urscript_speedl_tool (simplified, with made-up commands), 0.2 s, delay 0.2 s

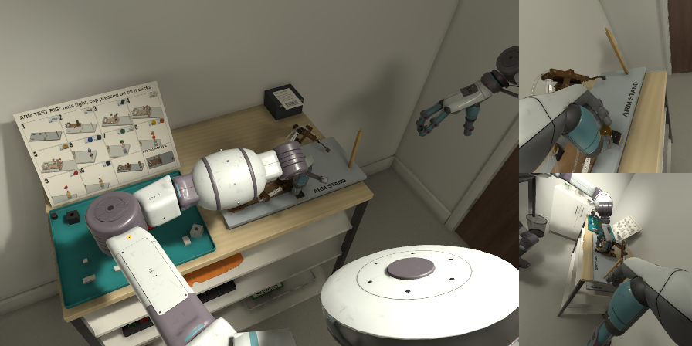R 604 792 903, -1 100 0, -100 -1 -1, 119, tips 21 -14 152, 30 130 154, 6 130 155. L 161 954 804, 0 100 0, -32 0 -95, 17, tips 19 -38 152, 33 -75 152, 8 -75 152. Base. Camera 1015, 3 75 67, 100 -4 0

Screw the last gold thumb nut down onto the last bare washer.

right: speedl(in_tool([0.000, 0.000, 0.000, 0.00, 0.00, 0.00]), a=5)
right: rq_move(0)
right: set_thumb([0.000, 0.000, 0.000])
right: set_index([0.000, 0.000, 0.000])
right: set_middle([0.000, 0.000, 0.000])
left: speedl(in_tool([0.004, -0.004, 0.004, 0.02, 0.02, 0.78]), a=5)
left: rq_move(253)
left: set_thumb([0.000, 0.000, 0.000])
left: set_index([0.000, 0.000, 0.000])
left: set_middle([0.000, 0.000, 0.000])
set_base([0.000, 0.000, 0.00])
